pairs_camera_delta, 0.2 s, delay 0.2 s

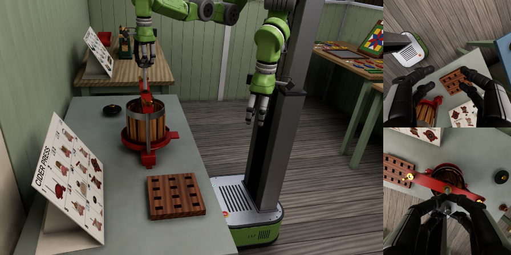R -191 -261 1203, -6 87 48, -56 -43 71, 0, tips 19 -6 145, 18 9 147, -18 11 145, -18 -7 147. L 206 -33 934, -6 87 48, -36 43 -83, 49, tips 19 33 147, 18 -32 147, -18 -33 147, -18 33 147. Base. Camera 765, 6 -87 -48

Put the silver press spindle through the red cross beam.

R: position x=+1 y=+5 z=+3 rotation rx=-0.4 ry=+0.0 rz=+0.0 thumb thumb_x=-2 thumb_y=+16 thumb_z=-9 index index_x=+3 index_y=-29 index_z=-17 middle middle_x=+3 middle_y=-25 middle_z=-14 ring ring_x=+3 ring_y=+32 ring_z=-21 | L: position x=+0 y=+0 z=+0 rotation rx=-0.1 ry=+0.0 rz=+0.0 grip=+1 thumb thumb_x=+0 thumb_y=+0 thumb_z=+0 index index_x=+0 index_y=-1 index_z=+0 middle middle_x=+0 middle_y=-1 middle_z=+0 ring ring_x=+0 ring_y=+0 ring_z=+0 | base forward=+0 left=+0 turn_left=+0.0
